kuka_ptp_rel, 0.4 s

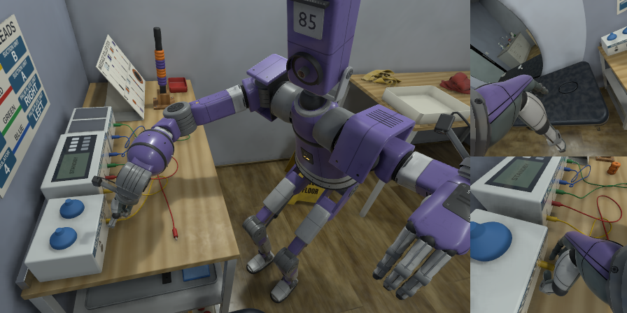R joints 103 27 -75 71 -131 97 -9, 663 -199 809, 54 15 -83, -42 -80 -42, 14, tips 17 27 106, 18 67 108, 6 44 73, -10 40 65. L joints 35 94 50 113 99 -103 26, 372 390 1165, 0 0 -100, -100 0 0, 96, tips 15 12 123, 21 -106 124, 4 -106 125, -13 -107 122. Torso joints 340. Base. Camera 728 386 1517, -52 -57 -64, -78 62 8

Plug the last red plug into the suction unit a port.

R: PTP_REL {A1 1.28, A2 6.94, A3 -2.17, A4 14.43, A5 -1.16, A6 0.10, A7 -7.08}
R: GRIP(13.5)
R: SET_middle({middle_x -0.2, middle_y -0.9, middle_z 1.4})
L: PTP_REL {A1 -0.03, A2 0.00, A3 -0.03, A4 -0.05, A5 -0.03, A6 0.04, A7 -0.05}
